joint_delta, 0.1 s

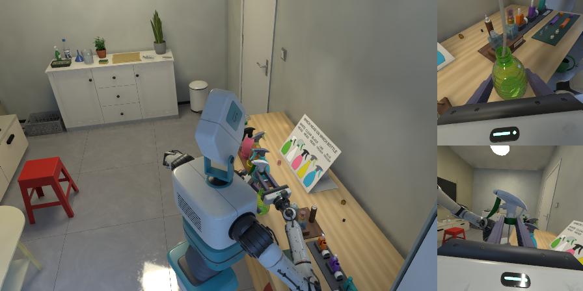R joints 27 30 -51 118 -68 19 -64, 387 113 272, 18 96 19, 98 -18 -2, 31. L joints 16 60 -42 124 -105 38 -26, 405 100 55, 34 -72 -60, -91 -42 0, 85. Torso joints 380. Base. Camera -428 -734 1239, 46 68 -57, 82 -57 -2

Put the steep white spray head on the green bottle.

R448471538459532551420494 L500499500499500500500495 B500500500
